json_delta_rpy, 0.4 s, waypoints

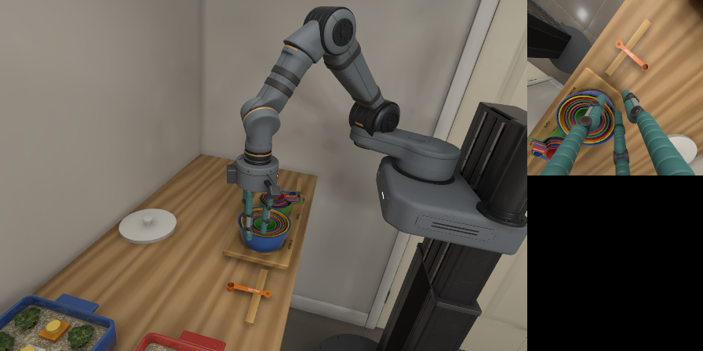R 459 175 123, -2 -1 -100, 12 99 -1, 39. Base. Camera 315 812 608, 18 -88 -45, -97 -24 9

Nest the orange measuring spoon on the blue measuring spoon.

{"arm": {"position": {"x": 12.5, "y": 82.4, "z": -41.2}, "rotation": {"roll": 0.5, "pitch": -0.5, "yaw": 29.3}}, "base": {"forward": 0.4, "left": 0.0, "turn_left": 0.0}}
